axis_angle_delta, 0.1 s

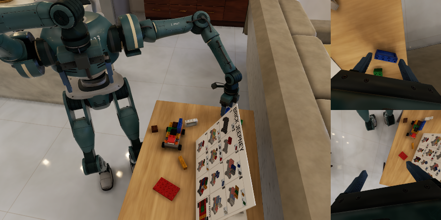R 416 15 505, 0 0 -100, 0 100 0, 110. L 272 625 50, 0 0 -100, -54 84 0, 75. Base. Camera 1013 58 929, -68 21 -70, 32 95 -3

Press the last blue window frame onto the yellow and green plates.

right position: 0.0 0.0 0.0
left position: 0.0 0.0 -1.6; gripper: 7.2
base: 0.0 0.0 0.0
